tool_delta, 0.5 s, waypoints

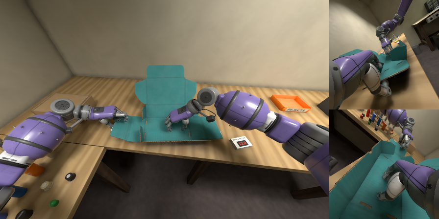R 60 457 310, 0 100 0, -100 0 1, 45, tips 15 17 125, 21 78 125, 4 76 125, -12 77 121. L -204 429 319, 46 88 10, -86 47 -18, 24, tips 16 -20 106, 16 -75 108, 6 -43 74, -10 -40 66. Base. Head 0 46. Camera 474, 0 72 70, 100 0 0

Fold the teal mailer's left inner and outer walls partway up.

R500500516498500499485t494509499i500496500m500500500r500500500 L505445472524500500501t500501501i500500500m500500500r499500499 B500500500 E500500
